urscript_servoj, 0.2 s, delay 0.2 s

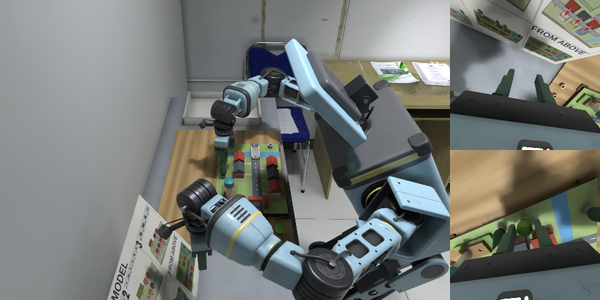R joints 129 43 -93 101 -85 90 -112, 528 -209 74, 1 1 -100, -17 -98 -1, 38. L joints 139 48 -94 86 101 -99 49, 567 313 162, 0 0 -100, 18 -98 0, 43. Torso joints 333. Base. Camera 481 906 952, 3 -80 -60, -100 -3 -1
servoj([2.2484, 0.7468, -1.6195, 1.7677, -1.4862, 1.5738, -1.9478]) # right
rq_move(166) # right
servoj([2.4248, 0.8343, -1.6384, 1.5006, 1.7566, -1.7329, 0.8516]) # left
rq_move(154) # left
set_torso([0.333])
set_base([0.000, 0.000, 0.0000])

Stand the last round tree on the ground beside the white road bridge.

servoj([2.2616, 0.7440, -1.6094, 1.7632, -1.4730, 1.5910, -1.9488]) # right
rq_move(165) # right
set_base([0.000, 0.000, -0.0001])
